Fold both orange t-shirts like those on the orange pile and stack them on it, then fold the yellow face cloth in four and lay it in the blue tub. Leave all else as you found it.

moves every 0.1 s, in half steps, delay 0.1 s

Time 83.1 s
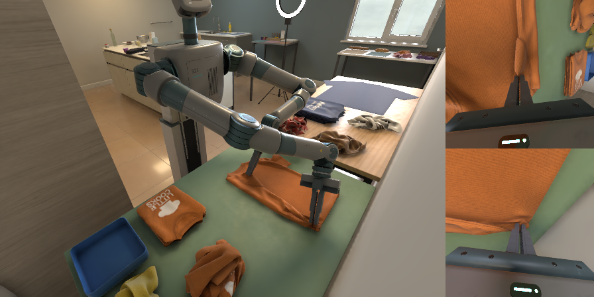C535 R580669368483582446579479443005e512582396 L525669436460582459444443440004e606596526

hold
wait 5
R495498498
hold
hold
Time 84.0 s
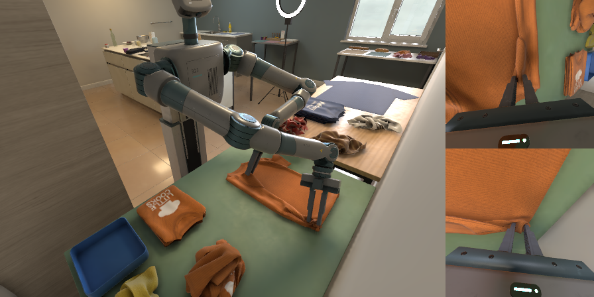C535 R580669368483582446579479443024e512583396 L525668436460582459444443440018e606596526

hold
R505492509 L505492509499500498503
R512484518 L513484516
R522474531 L524470528499500498497
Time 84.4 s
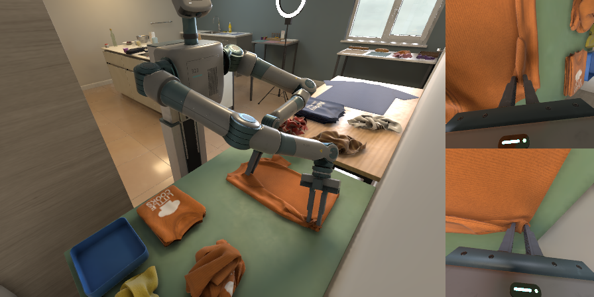C535 R580669368483582446579479443024e512582396 L525668436460582459444443440021e606596527

R523466538502502499516 L528460535502500499519
R518460536503504494500e513474511 L536454540504500495500
R508456527507506487500 L536452540510500490500
R498454522512510480500 L537452539515500485500
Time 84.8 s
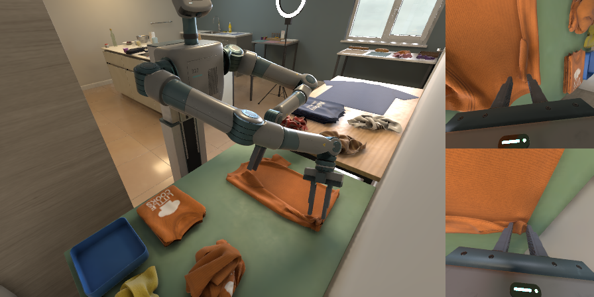C535 R584664373483583446579479442040e515580399 L530663441461582459443443440039e609591533

R492456518513512474500 L536450537520500482500e520428487
R488454520517514472500 L538450536522500481500
R485454522517516472500 L540448535522500479500
R481450524517516472500 L540450535522500479500
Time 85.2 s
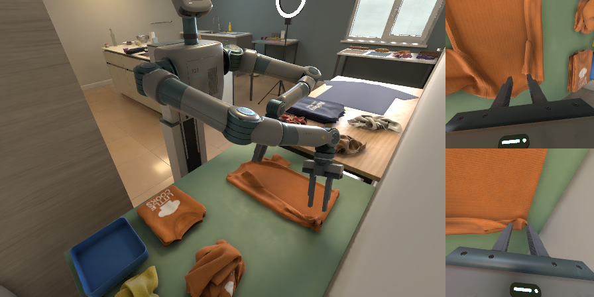C535 R583658376490587452572473436040e510574390 L536656447469589466439454436040e612581533

R478448526516516471500 L541448532522500479500
R475448525516516471500 L541448530522502479500
R473448526517514472500 L541448528522502479500
R474454523514512476500 L534452525520502482500
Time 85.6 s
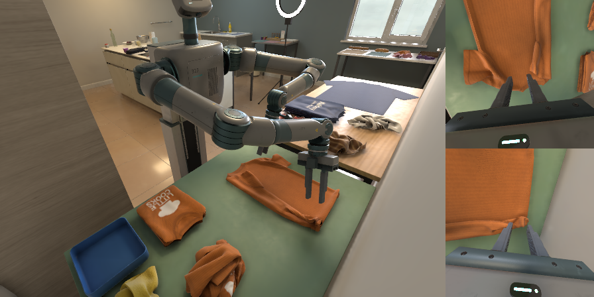C535 R581650380501592460562468428040e501571379 L543648452479595477435469431040e614570529

R477462520513510482500 L527460520516500484500
R484474513 L517474514
R490486508505504493500 L508486507506500494500
hold
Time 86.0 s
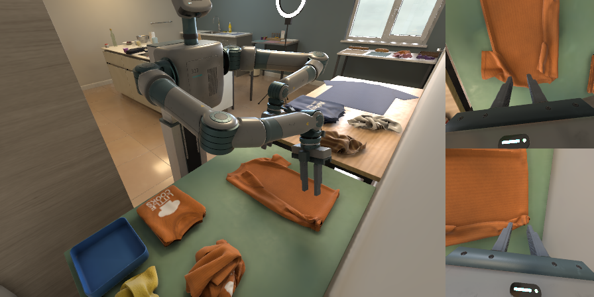C535 R577644384510594466553467422040e494569371 L548641456488598486432481429040e614562526

hold
R498498501500500500500
hold
R497498499500504500492 L499500503
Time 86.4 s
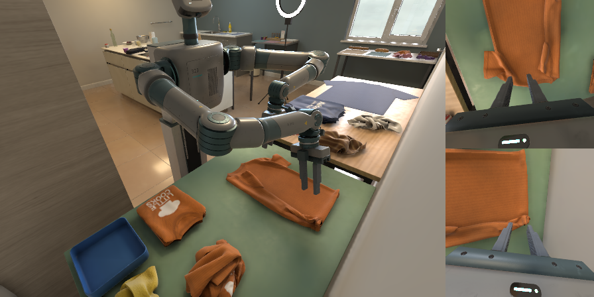C535 R577643384511594467552466422040e493569371 L549641456488598487432483429040e614561525

R495498498504510498500 L504500507502502499500
R493500495506518494500e496504497 L509500513503502496500
R489500492509524491500e488504491 L514500517504504495500
R487502489512530489500 L519502522506506494500
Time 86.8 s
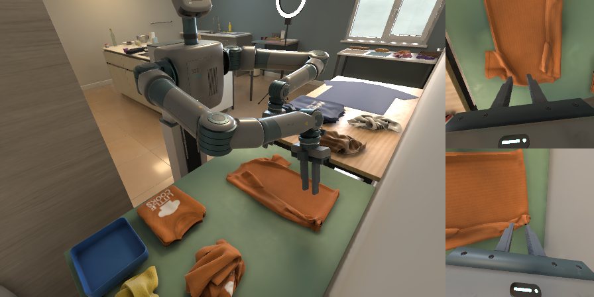C535 R577643383510594468547467418032e493569371 L550641457489599488431484429040e614561526

R487504489512534489500 L520504523506506494500
R487506489514536488500 L520506523506506494500
R490506490513536486500 L520506523505506493500
R489510488513536486500 L522508524507508492500
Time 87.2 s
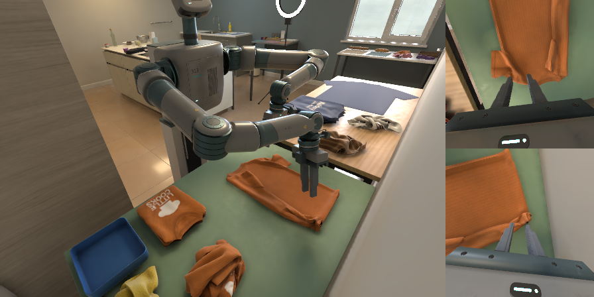C535 R575644382511596473529471409032e490571368 L553642461491599491429488431040e614560528

R489510488511536487500 L522510524507508492500
R490512490512536489500 L521512522508506493500
R490512490512536489500 L521514522506506494500e501494511
R492514490514536488500 L521514522506506494500
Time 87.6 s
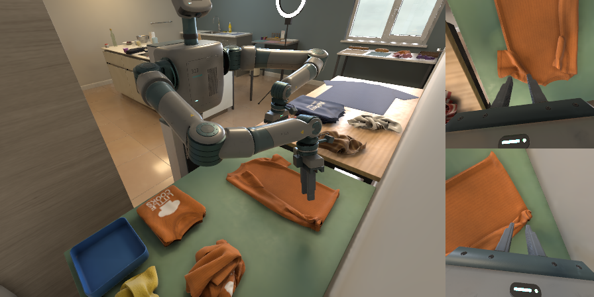C535 R574646380513596477509476403032e486574366 L557644464495600495426493434040e615560530

R492516490513536486500 L522516524506506494500
R492516490513536486500 L520516523506506494500
R491518491513536486500 L520518523505506493500
R492520490512536489500 L521520522505508493500
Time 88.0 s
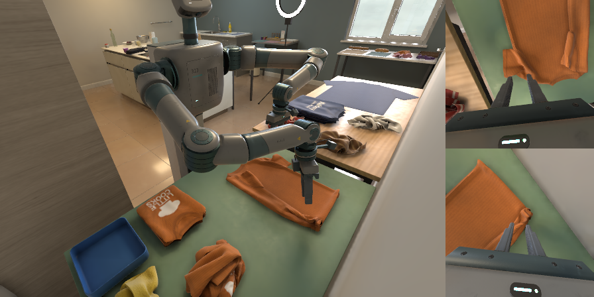C535 R573649378515597481487483402032e482578365 L561646468498600498423497436040e615559532

R495522491511538491500 L521522522504508495500
R497528490511538494500 L521528522501510497500
R498534488509538495500e502524508 L521534522500510500500
R499540489509538495500 L521540522500512500500
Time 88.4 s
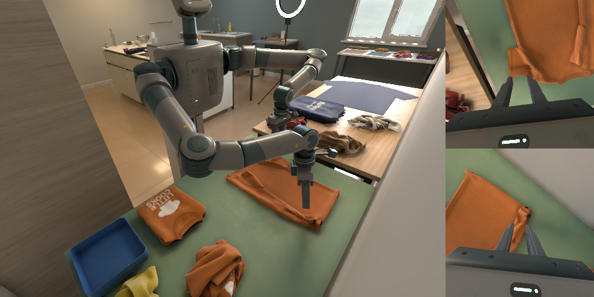C535 R573653377516597484467490406032e480583365 L565650471500600500420500440040e615561535

R500546488507538496500 L523546521500510500500
R500544488507536496500 L521544521500510500500
R501540490507532496500 L517540518500508500500
R499530494505522497500 L512530514
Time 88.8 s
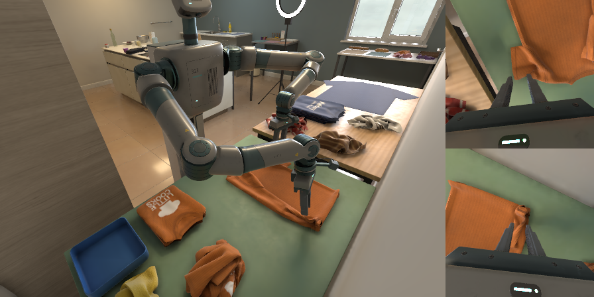C535 R573660375515598485448495415032e480587366 L568658475500600500417500445040e615564540

L507516508499504498500
L501506502
R497500499500502500500
hold
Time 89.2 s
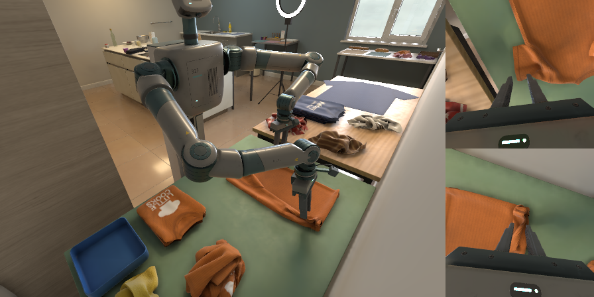C535 R573663374514598486442497419032e480590367 L570661476500600500416500446040e615566543

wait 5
L497498499
hold
hold
R498512496
R500524491499500498500
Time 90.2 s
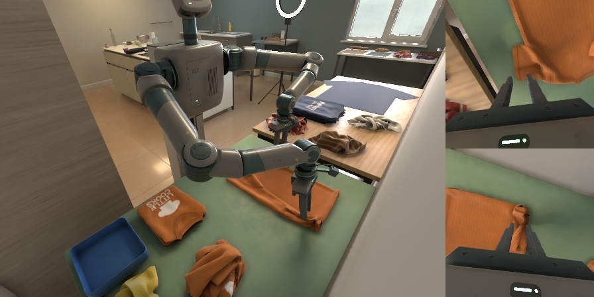C535 R573663374514598486442497419032e480590367 L570661476500600500416500446040e615567543

R500536488
R500536488501500497500
R499526494
R498516496
